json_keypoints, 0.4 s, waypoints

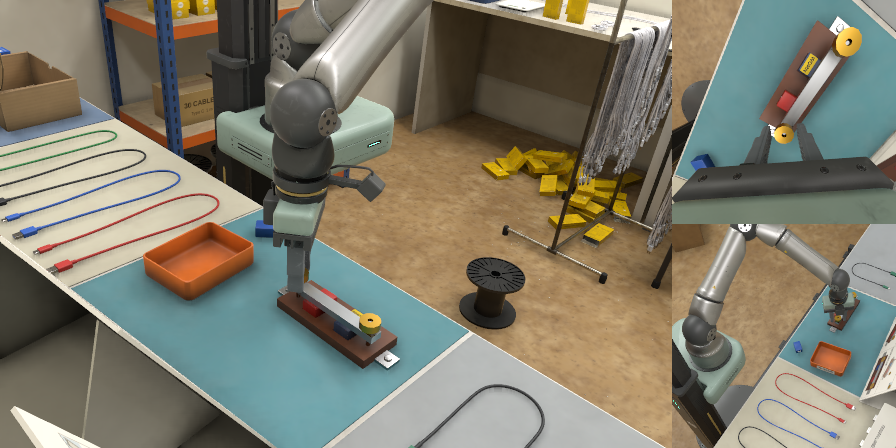R 412 -339 856, 0 0 -100, 60 -80 0, 36. Base. Camera 896 -790 1337, -58 62 -52, 71 71 5
{"arm": {"points": [412.1, -339.0, 976.1, 395.1, -316.8, 856.1, 429.0, -361.6, 856.1]}, "base": [0.0, 0.0, 0.000]}

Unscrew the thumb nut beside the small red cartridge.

{"arm": {"points": [412.2, -339.2, 975.2, 417.5, -311.7, 855.2, 406.6, -366.8, 855.2]}, "base": [0.2, 0.1, 0.000]}
